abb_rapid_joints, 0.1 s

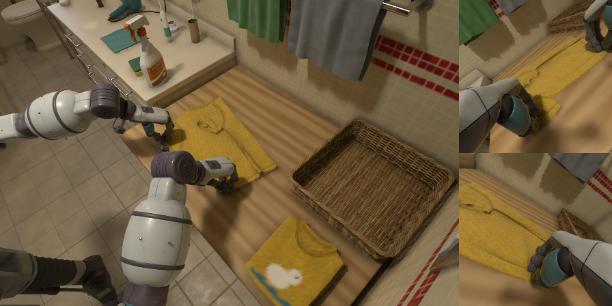R joints 25 20 -38 112 -2 -84 47, 591 -59 20, 1 0 -100, 100 -10 1, 0, tips 22 57 150, 35 63 153, 6 66 153. L joints 9 36 -18 121 19 -71 28, 531 237 23, -1 -1 -100, -100 10 1, 0, tips 20 -53 151, 29 -69 154, 6 -65 153. Torso joints 550. Base. Camera 404 -467 771, 30 53 -79, 82 -57 -7
T_ROB_R: MoveAbsJ [25.1,20.5,-37.8,112.3,-1.9,-83.9,46.8], vmax, fine, tool0;
T_ROB_R: g_MoveTo 0.0;
T_ROB_R: Set_thumb [21.5,57.2,150.3];
T_ROB_R: Set_index [34.7,63.4,152.9];
T_ROB_R: Set_middle [6.1,65.5,153.0];
T_ROB_L: MoveAbsJ [9.1,36.1,-17.5,121.5,18.6,-70.9,27.5], vmax, fine, tool0;
T_ROB_L: g_MoveTo 0.0;
T_ROB_L: Set_thumb [19.9,-53.1,151.2];
T_ROB_L: Set_index [29.0,-68.9,154.1];
T_ROB_L: Set_middle [5.6,-65.4,152.7];
Set_torso [549.7];
Set_base [0.0,0.0,0.0];

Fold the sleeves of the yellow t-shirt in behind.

T_ROB_R: MoveAbsJ [25.0,20.7,-37.9,113.4,-1.8,-84.8,46.4], vmax, fine, tool0;
T_ROB_R: Set_thumb [25.3,80.5,139.1];
T_ROB_R: Set_index [29.2,47.2,145.0];
T_ROB_R: Set_middle [6.6,58.4,148.9];
T_ROB_L: MoveAbsJ [10.0,36.4,-17.4,122.9,19.0,-73.3,27.7], vmax, fine, tool0;
T_ROB_L: Set_thumb [25.2,-79.9,139.0];
T_ROB_L: Set_index [28.8,-47.9,145.1];
T_ROB_L: Set_middle [6.6,-59.3,149.5];
Set_base [0.0,0.1,0.0];
